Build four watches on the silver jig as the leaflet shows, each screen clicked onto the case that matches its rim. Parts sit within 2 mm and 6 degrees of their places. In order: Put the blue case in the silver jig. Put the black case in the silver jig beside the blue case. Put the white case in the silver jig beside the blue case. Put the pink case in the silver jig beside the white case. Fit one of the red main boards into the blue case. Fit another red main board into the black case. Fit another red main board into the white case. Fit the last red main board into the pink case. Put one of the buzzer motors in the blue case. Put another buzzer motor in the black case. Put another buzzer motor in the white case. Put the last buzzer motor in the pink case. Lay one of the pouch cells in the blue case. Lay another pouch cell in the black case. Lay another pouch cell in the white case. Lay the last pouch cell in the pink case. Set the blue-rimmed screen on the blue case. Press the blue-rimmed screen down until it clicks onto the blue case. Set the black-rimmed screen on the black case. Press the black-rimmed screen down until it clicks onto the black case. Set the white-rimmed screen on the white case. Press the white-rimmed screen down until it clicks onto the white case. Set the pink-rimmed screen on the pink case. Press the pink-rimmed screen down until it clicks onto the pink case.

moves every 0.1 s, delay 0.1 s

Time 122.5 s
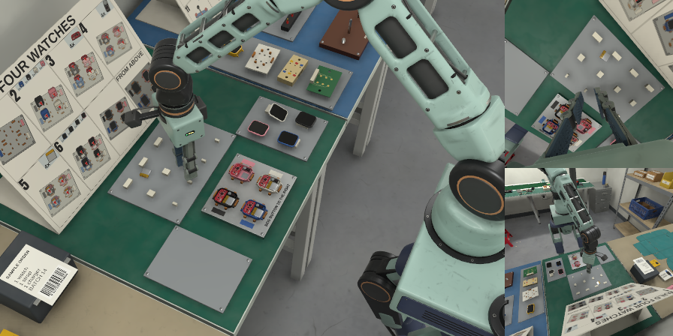C556 R459769438501600499439501579028e529647430

R453503506500466501500
R462506505501467502500
R476509503501474502500
R489509501500481501500
R496506501500490501500
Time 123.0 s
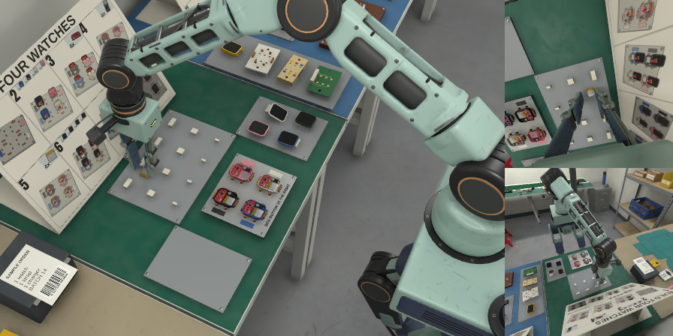C556 R442773440501600499407501538028e520663433

hold
hold
hold
hold
R500505500
R500509499
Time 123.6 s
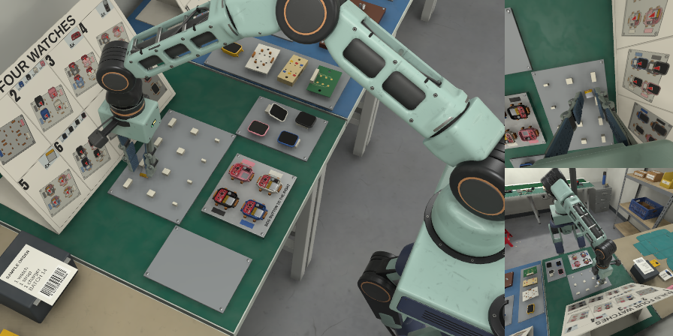C556 R441773440500600499406500535028e520664433

R500509499
R500506500
R500505500
R500504500
R500503500
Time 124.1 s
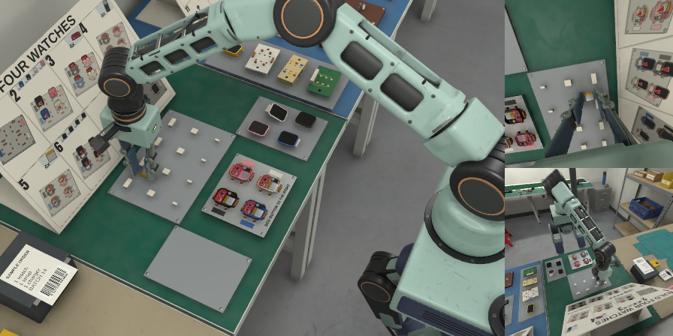C556 R441777440500600499406500535028e519665433

hold
hold
hold
R500500500500500500487
hold
hold
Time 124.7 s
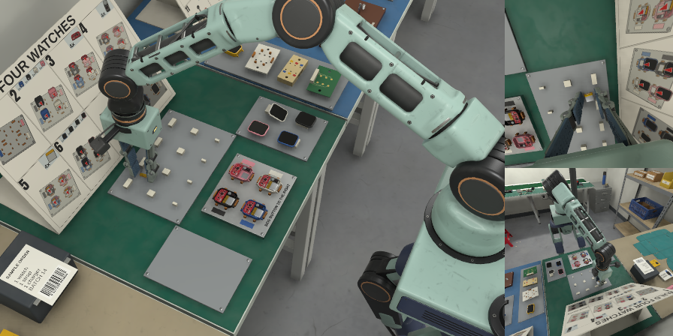C556 R441778440500600499406500535021e519666433

hold
hold
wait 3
R501492500
R503485500500503500500
R516481500500517500500
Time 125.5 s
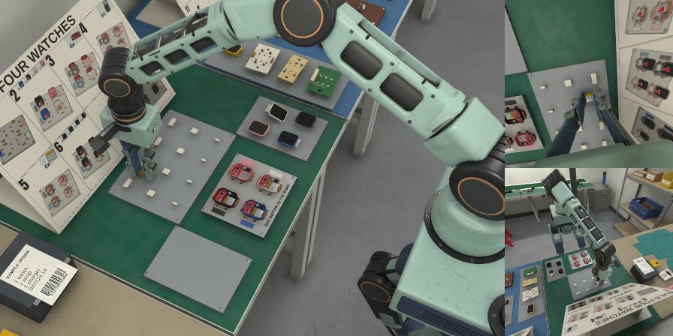C556 R442776440500600499407500536019e519665433

R531482500500532500500
R542486500500538500500
R550493499500540499500
R552499499499540499500
R553500499499541499500
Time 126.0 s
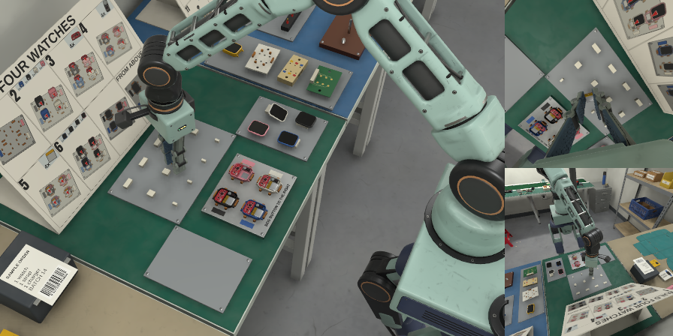C556 R464769440499600500451499587019e532643429

R553500500499541499500
R552501499500541499500
R545503499500539499500
R537505499499539499500
R522508500499532499500
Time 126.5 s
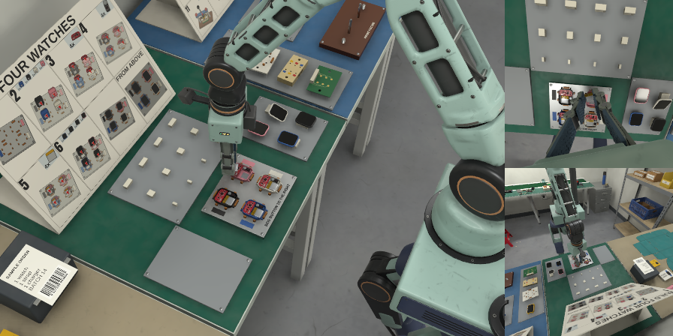C556 R490770439499600500524500597019e541630422

R510510500500523499500e497502498
R503507500500511499500e497503500
Re499501500
R500499500500500500500
hold
hold
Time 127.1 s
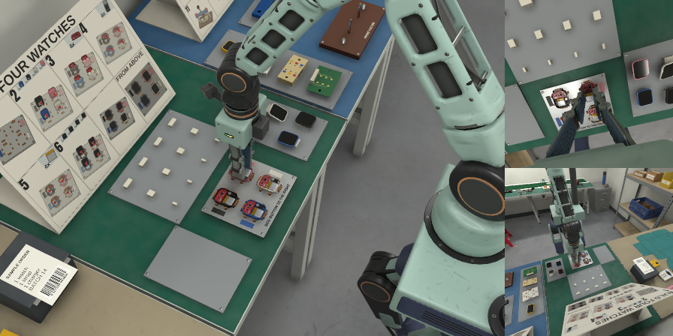C556 R493773439500600500545500590019e540631421

hold
R500501500
R499503500
R499503500
R500503500
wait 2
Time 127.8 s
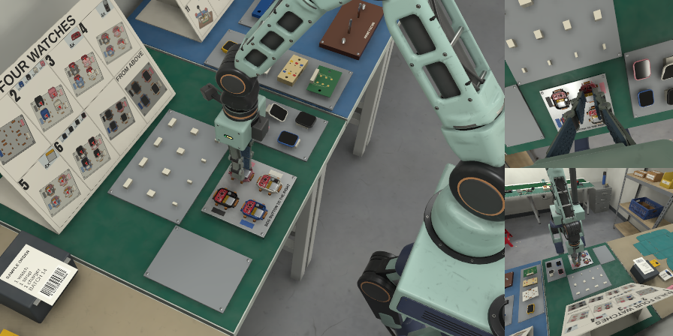C556 R493774439500600500544500590019e540632422

hold
R500500500500500500510
R500500500500500500506
hold
hold
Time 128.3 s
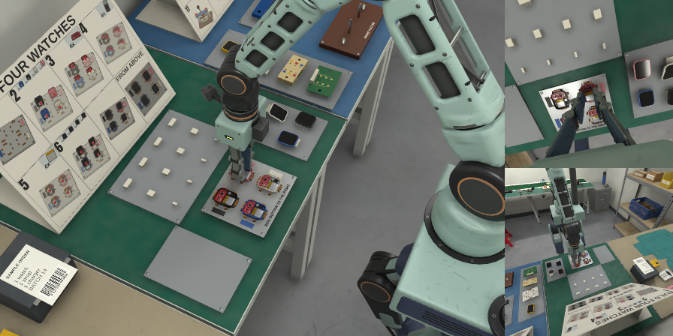C556 R493774439500600500544500590025e540632422

hold
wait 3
R500494500500500500519
R502488501
R511488510
R520492519
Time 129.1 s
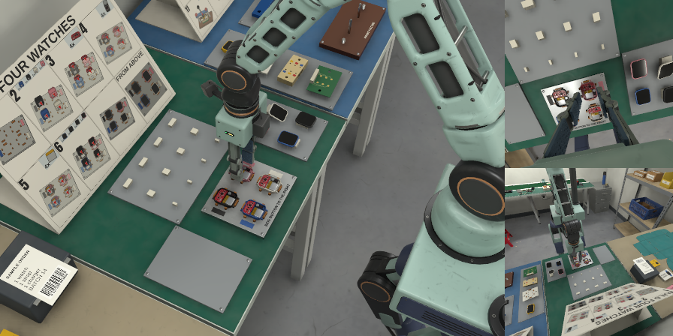C556 R495770441500600500544500590044e543629421

R527496525500499500500
R530497528
R532499530500499500500
R530501529
R526503525
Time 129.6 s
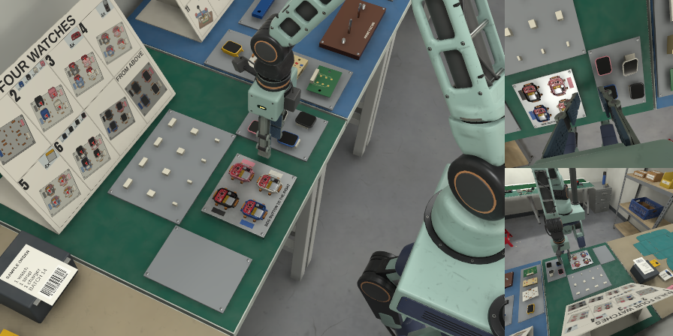C556 R510769456499600500543500590044e553627428

R522505521500499500500
R513507513
R506508506
hold
hold
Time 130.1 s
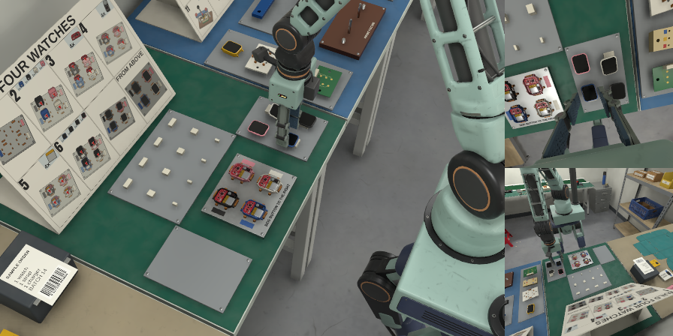C556 R517772462499600500542501591044e556629432

R500500500
hold
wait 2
R499498497500500500460
R497497492500497500460
R494498482500481500460
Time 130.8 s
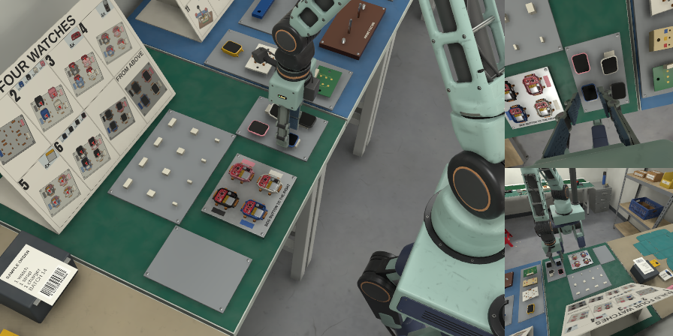C556 R516772461499600500541501591033e556628431

R492499474500464499467
R490500468500456499500
R489500465500454500500
R489500465500454501500
R489500466500454500500e500500500
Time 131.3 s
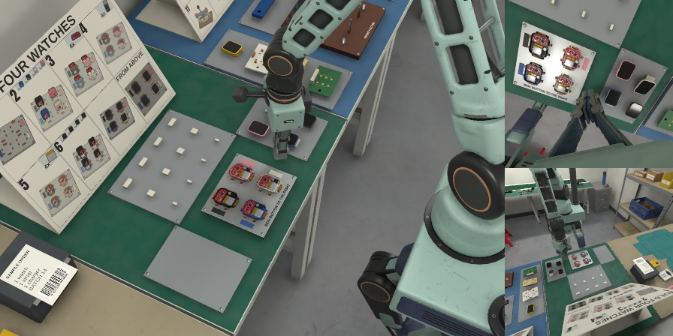C556 R511771444500600500465500593000e555627428

R490501469500455500500
R493503475499458500500
R496505484499465500500
R498506493500474500500
R499504498500486500500
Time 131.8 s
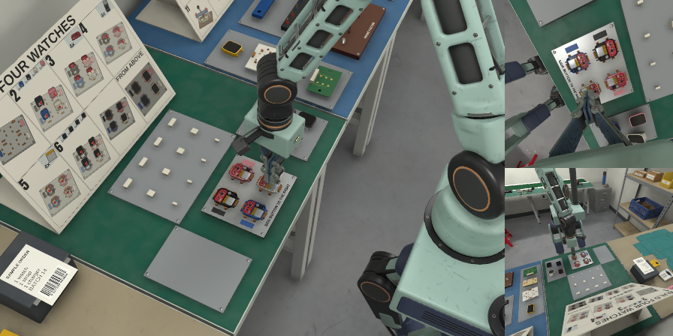C556 R508773433500600500412500548000e554628431

hold
hold
hold
hold
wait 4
R500502500
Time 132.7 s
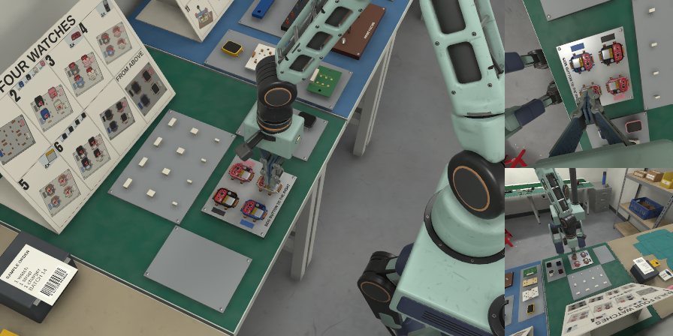C556 R508773433500600500410500544000e554629431

R500504500
R500504500
hold
R500501500
R500501499
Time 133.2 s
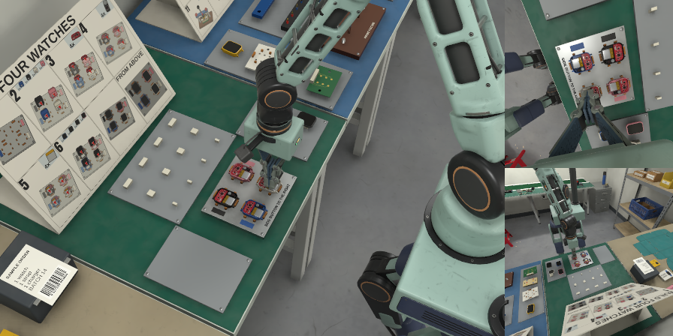C556 R508775432500600500410500544000e553629431

hold
R500500499
R499500499
R499500498
hold
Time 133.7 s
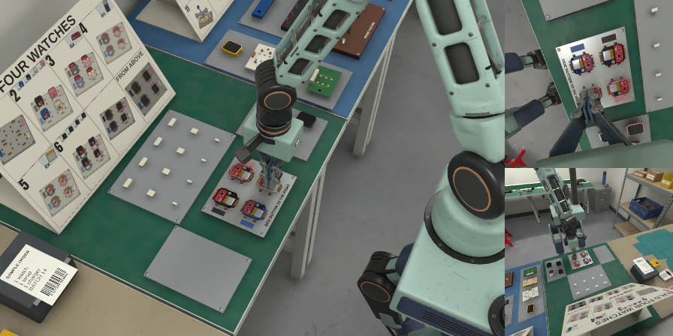C556 R507775432500600500410500544000e553629431

R500499500
R500498500
R500496500
R500495500
R500495499
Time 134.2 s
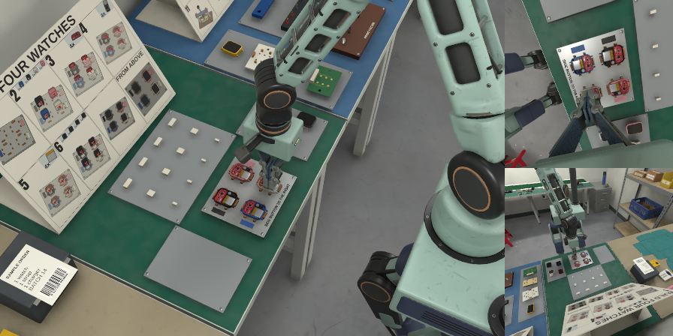C556 R507773432500600500410500544000e554629431

R496495492
R492495485
R491497481
R492499483
R495500490
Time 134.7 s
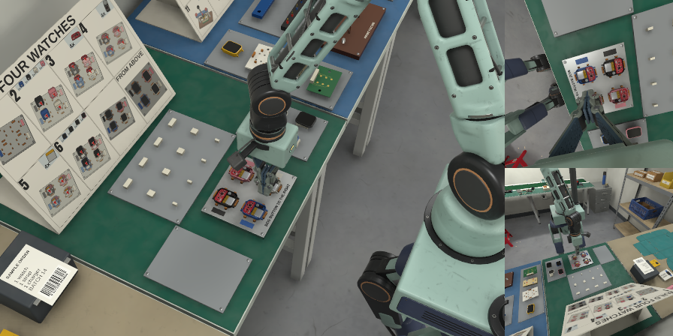C556 R504772425500600500410500544000e551627427

hold
hold
hold
hold
R501495501500500500540
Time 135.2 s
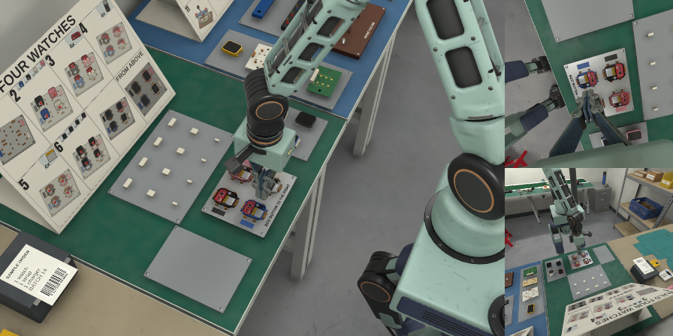C556 R503772424500600500410500544000e551627426

R502491505500503500540
R507493519500519500540
R511497534500536500535
R515500544500545500500
R516500546500545500500
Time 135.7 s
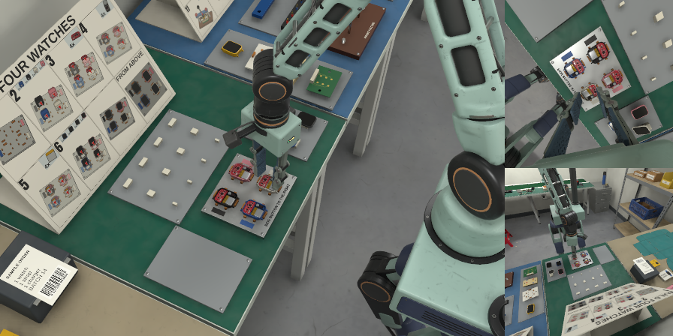C556 R508769437500600500438500579044e556626427

R517500548500546500500
R517501547500546500500
R514503540500544500500
R511504533501543500500
R507506521501535500500
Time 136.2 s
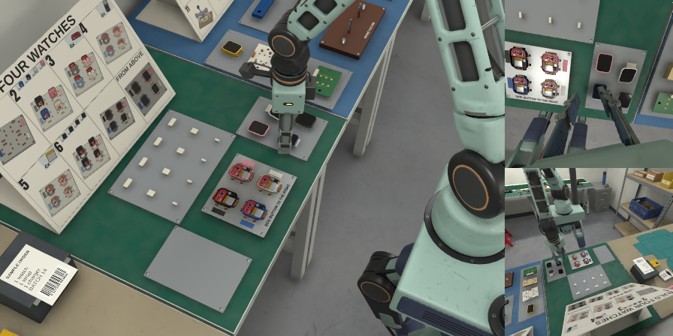C556 R516770460500600499520501598044e558628432

R504508510501525500500
R502506504501514500500
hold
hold
hold
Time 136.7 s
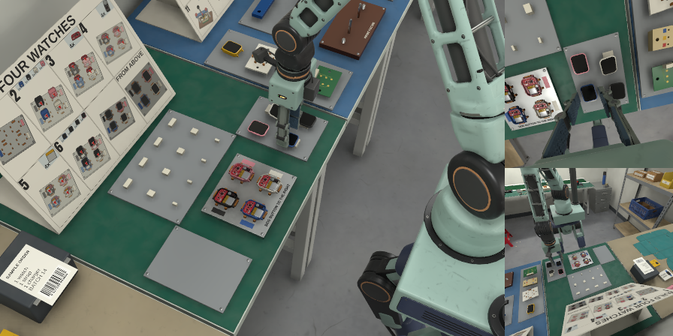C556 R517772462500600500543500590044e555629432

hold
R500503500
R500506500
R499508500
R499507499
R500504499
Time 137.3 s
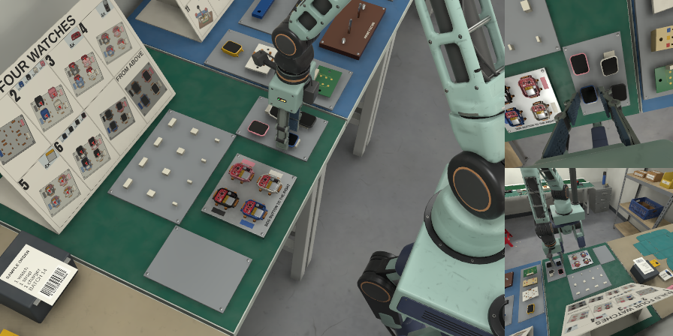C556 R517775462500600500542500591044e554630433

hold
hold
R500500500500500500487
hold
hold
hold
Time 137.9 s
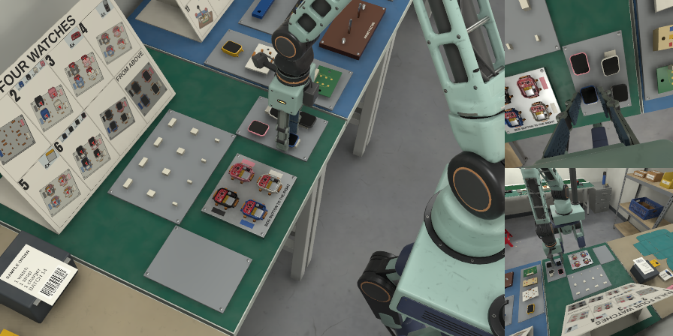C556 R517775462500600500542500591035e554631433

hold
R500500500500500500496
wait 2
R500494500
R499487498
R494485485
R488487471
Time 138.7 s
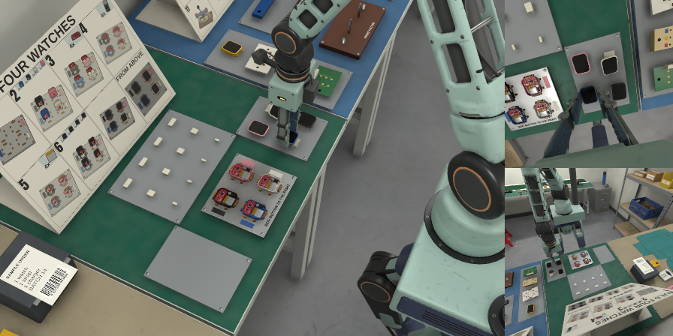C556 R516771460499600500542500591035e555628430

R484492461
R483497457
R482500455499501500500
R482500455
R482501455499501500500e488498482
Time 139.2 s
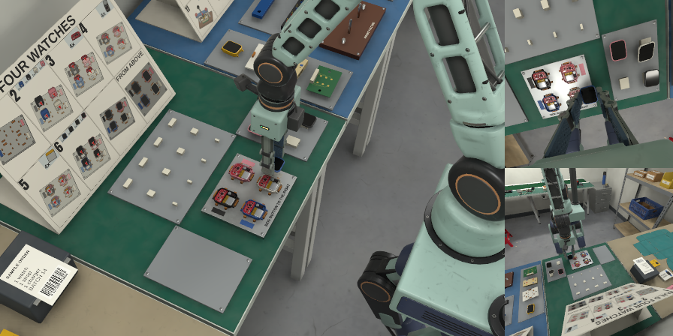C556 R507769437500600500543500590035e549624417

R482501457e488499483
R484503461e487500484
R487504468500501500500e488502487
R492507481e490504494
R496509491e491505499
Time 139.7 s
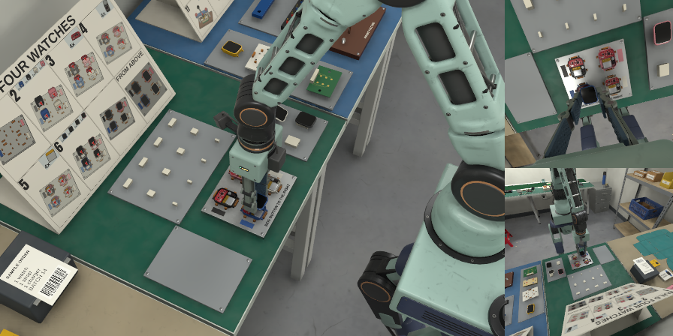C556 R499771418500600501545499590035e542624409

R499506498e495503501
Re499501501
hold
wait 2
R500501500
R500502500
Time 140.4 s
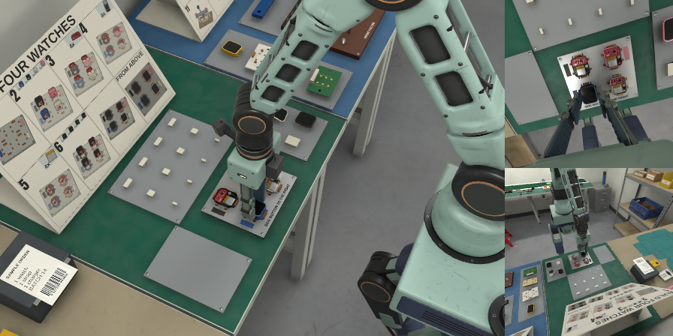C556 R499773418500600500545500590035e541625410

R500503500
R500503500
hold
hold
hold
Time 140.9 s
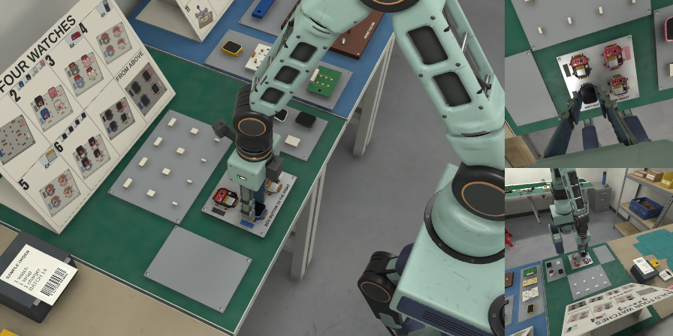C556 R499774418500600500545500590035e540626410

R500500500500500500510
R500500500500500500508
hold
hold
R500498500
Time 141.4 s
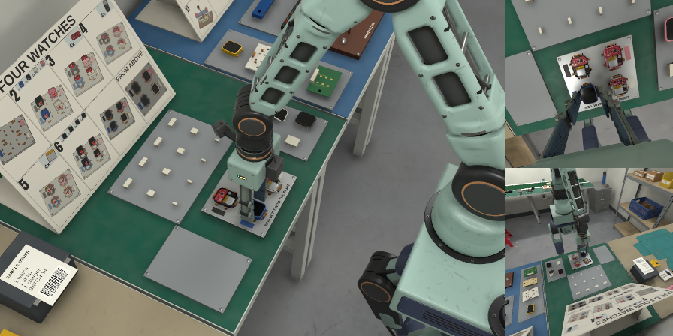C556 R499774418500600500545500590043e540626410

R500494500
R500493500
R500496500
hold
hold
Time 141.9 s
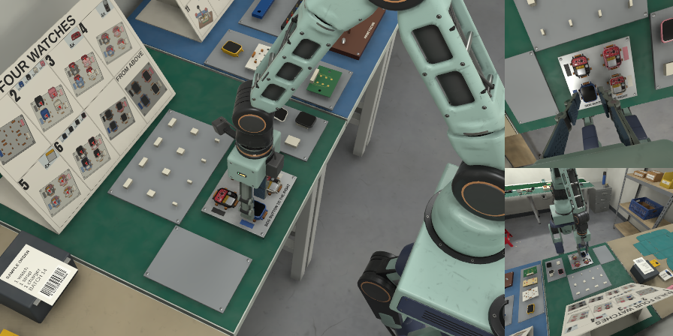C556 R499772418500600500545500590043e541625410

hold
hold
R500500500500500500475
hold
hold
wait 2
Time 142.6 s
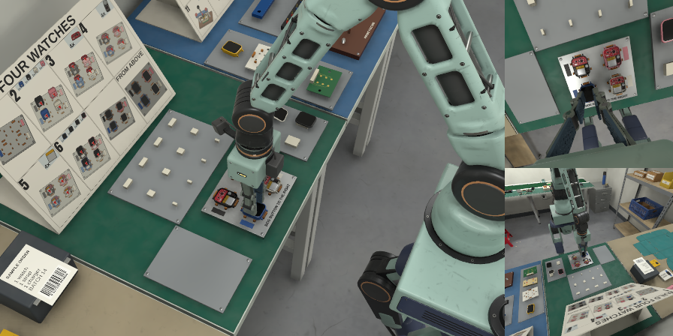C556 R499772418500600500545500590018e541625410

hold
R500501500
R499503500
R499505500
R500505500
hold
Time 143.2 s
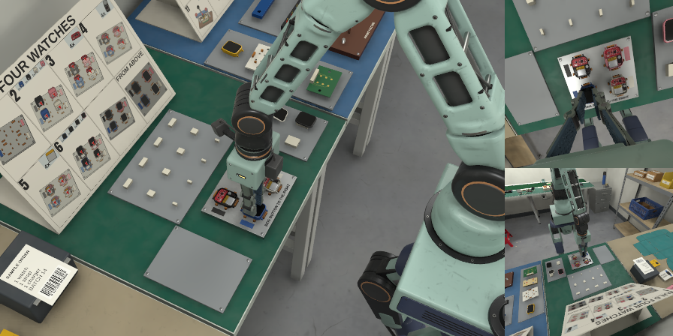C556 R499773418500600500545500590018e540626410

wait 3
R500504500
R500507500
R500510500
R501512500
R501512500
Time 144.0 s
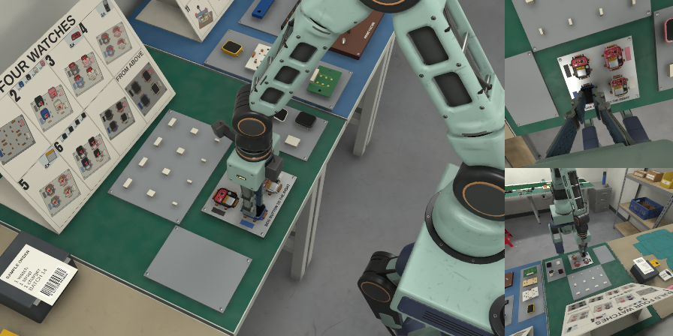C556 R499774418500600500545500590018e539626410

R501514500
hold
R501513500
R501510500
R501507500
R501504500
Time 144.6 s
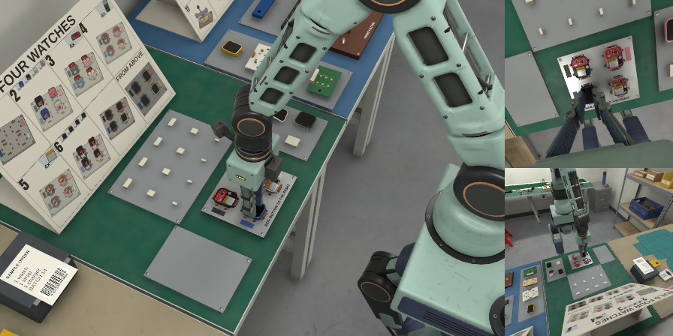C556 R499774418500600500545500590018e539626410

R501501500
hold
hold
hold
R501495501500500500526
